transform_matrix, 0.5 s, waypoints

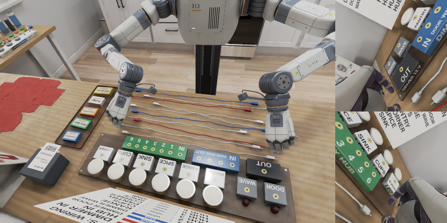R 620 -295 889, 2 -40 -92, 100 3 1, 13, tips 15 27 125, 15 66 125, 6 44 74, -10 41 66, -22 39 60. L 626 310 890, 6 40 -91, -99 14 0, 13, tips 15 -27 124, 15 -66 125, 6 -44 74, -10 -40 67, -21 -39 60. Base. Camera 1011 91 1485, -61 -25 -75, -25 96 -12
right matrix: -0.022 1.000 0.017 0.620 0.915 0.027 -0.402 -0.295 -0.403 0.006 -0.915 0.889; gripper: 0.013; thumb: 0.015 0.027 0.125; index: 0.015 0.066 0.125; middle: 0.006 0.044 0.074; ring: -0.010 0.041 0.066; little: -0.022 0.039 0.060
left matrix: -0.130 -0.990 0.060 0.626 -0.905 0.143 0.400 0.310 -0.405 -0.002 -0.914 0.890; gripper: 0.013; thumb: 0.015 -0.027 0.124; index: 0.015 -0.066 0.125; middle: 0.006 -0.044 0.074; ring: -0.010 -0.040 0.067; little: -0.021 -0.039 0.060
base: 0.000 0.000 0.000

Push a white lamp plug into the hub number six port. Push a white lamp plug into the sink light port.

right matrix: -0.168 0.975 0.148 0.615 0.768 0.224 -0.599 -0.293 -0.617 0.013 -0.787 0.868; index: 0.015 0.067 0.126
left matrix: -0.175 -0.970 0.168 0.623 -0.722 0.242 0.648 0.306 -0.670 -0.008 -0.743 0.856; index: 0.015 -0.067 0.125
